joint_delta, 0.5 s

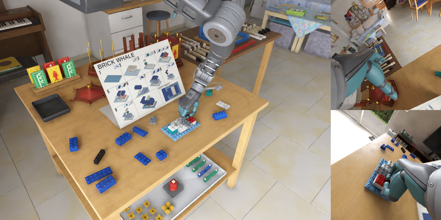R joints 46 56 -108 89 -93 68 34, 215 -363 27, -3 0 -100, -100 -1 3, 0, tips 18 36 102, 19 58 103, 6 43 74, -10 40 66. L joints 69 17 -84 112 34 -97 88, 458 -52 378, 0 0 -100, -100 0 0, 96, tips 15 12 123, 21 -106 124, 4 -106 125, -13 -107 122. Torso joints 538. Base. Camera -417 -931 747, 51 59 -62, 76 -65 0

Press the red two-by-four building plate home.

R490482500479507497493499t501510498i501493500m500500496r500500496 L502503502504503497499500 T498 B500500500
